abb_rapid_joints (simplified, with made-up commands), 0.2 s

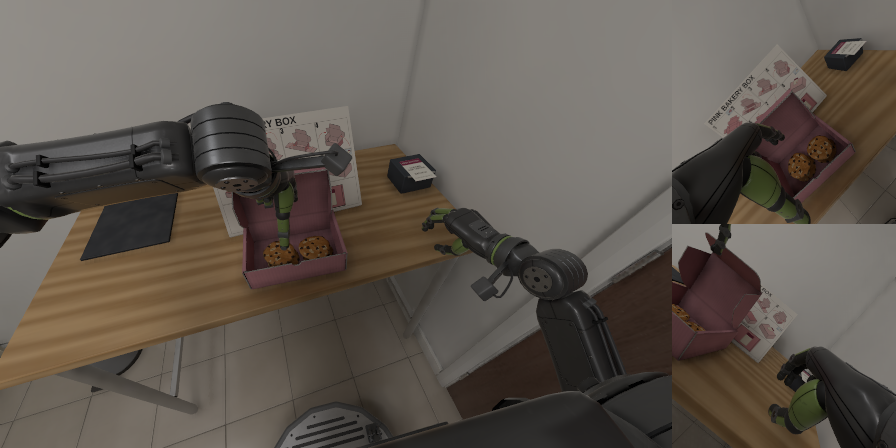R joints -17 30 27 135 54 -55 -11, 412 -315 986, 52 13 -84, 82 22 53, 35, tips 15 22 124, 24 72 125, 7 71 125, -10 40 67, -21 39 60. L joints 98 23 -81 117 66 -93 83, 429 1 1099, -1 0 -100, -99 16 1, 96, tips 15 13 123, 24 -105 124, 6 -107 125, -10 -40 66, -22 -39 60. Torso joints 453. Base. Head -12 47. Camera 100 -18 1422, 67 -14 -73, -21 -98 0
T_ROB_R: MoveAbsJ [-17.5,29.7,27.4,135.0,53.5,-54.9,-10.8], v10, fine, tool0;
T_ROB_R: g_MoveTo 34.7;
T_ROB_R: Set_thumb [15.3,21.6,124.1];
T_ROB_R: Set_index [23.6,71.5,125.1];
T_ROB_R: Set_middle [6.5,71.1,125.2];
T_ROB_R: Set_ring [-9.6,40.5,66.5];
T_ROB_R: Set_little [-21.2,39.0,59.9];
T_ROB_L: MoveAbsJ [98.3,23.1,-81.5,117.0,66.0,-93.0,82.9], v10, fine, tool0;
T_ROB_L: g_MoveTo 96.0;
T_ROB_L: Set_thumb [15.0,12.5,122.9];
T_ROB_L: Set_index [23.5,-105.4,124.2];
T_ROB_L: Set_middle [6.5,-106.7,125.3];
T_ROB_L: Set_ring [-10.0,-40.0,65.9];
T_ROB_L: Set_little [-21.7,-38.8,59.7];
Set_torso [452.7];
Set_base [0.0,0.0,0.0];
Set_head [-12.2,46.8];

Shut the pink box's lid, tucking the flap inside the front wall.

T_ROB_R: g_MoveTo 34.6;
T_ROB_R: Set_thumb [15.4,21.6,124.0];
T_ROB_R: Set_index [23.6,71.6,125.0];
T_ROB_R: Set_middle [6.5,71.3,125.2];
T_ROB_R: Set_ring [-9.7,40.6,66.5];
T_ROB_R: Set_little [-20.5,39.0,59.5];
T_ROB_L: MoveAbsJ [100.0,22.7,-79.8,114.0,68.2,-93.4,80.0], v150, fine, tool0;
T_ROB_L: Set_thumb [15.0,6.5,123.9];
T_ROB_L: Set_index [23.6,-98.4,125.2];
T_ROB_L: Set_middle [6.5,-100.7,125.3];
T_ROB_L: Set_ring [-10.1,-40.0,65.8];
T_ROB_L: Set_little [-21.5,-38.7,59.8];
Set_base [0.0,-0.3,0.0];
